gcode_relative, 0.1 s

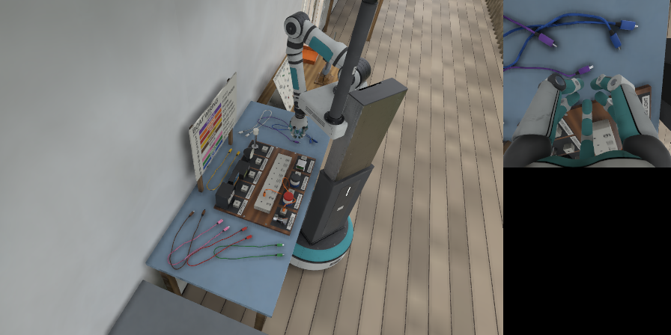R 278 67 889, -2 -7 -100, -83 56 -3, 27, tips 0 -22 147, 21 -6 147, 13 17 147, -13 18 146, -20 -7 147. Base. Camera -788 1059 2196, 55 -35 -76, -49 -87 4

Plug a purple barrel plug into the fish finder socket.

G91 G1 X5.3 Y3.0 Z-1.4 A-0.1 B3.2 C-4.5 S27.6
